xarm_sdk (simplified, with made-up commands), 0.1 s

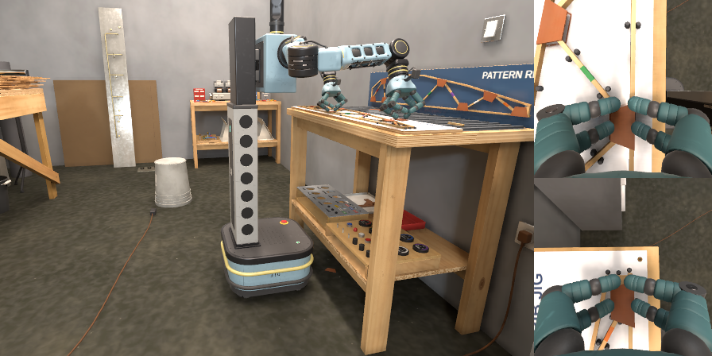R 303 -604 890, 0 -42 -91, -100 0 0, 3, tips 19 -10 107, 19 9 105, -19 17 110, -19 -19 110. L 304 -82 870, 0 -39 -92, -100 -1 0, 7, tips 19 12 106, 19 -11 105, -19 -18 110, -19 18 109. Base. Camera -357 -1500 998, 23 93 -28, 97 -24 0
right.set_servo_cartesian([303.2, -603.8, 889.8, 179.9, -24.6, -90.1])
right.set_gripper_position(19)
right.move_thumb(18.6, -9.9, 106.6)
right.move_index(18.6, 8.8, 105.4)
right.move_middle(-18.6, 17.5, 109.8)
right.move_ring(-18.6, -18.6, 109.6)
left.set_servo_cartesian([304.4, -82.4, 870.2, 179.9, -23.1, -89.5])
left.set_gripper_position(52)
left.move_thumb(18.6, 12.5, 106.3)
left.move_index(18.6, -10.5, 105.1)
left.move_middle(-18.6, -18.2, 109.5)
left.move_ring(-18.6, 18.0, 109.5)
base.move(0.0, 0.0, 0.0)

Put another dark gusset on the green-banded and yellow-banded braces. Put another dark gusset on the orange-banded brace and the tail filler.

right.set_servo_cartesian([303.3, -603.8, 889.8, 179.9, -24.6, -90.1])
right.set_gripper_position(15)
right.move_index(18.6, 8.7, 105.3)
right.move_middle(-18.6, 8.6, 104.9)
right.move_ring(-18.6, -9.8, 104.9)
left.set_servo_cartesian([304.2, -82.3, 869.2, 179.8, -22.9, -89.5])
left.set_gripper_position(60)
left.move_thumb(18.6, 13.9, 106.8)
left.move_index(18.6, -12.6, 106.1)
left.move_middle(-18.6, -12.7, 105.5)
left.move_ring(-18.6, 12.5, 105.5)
base.move(0.0, -0.1, 0.0)
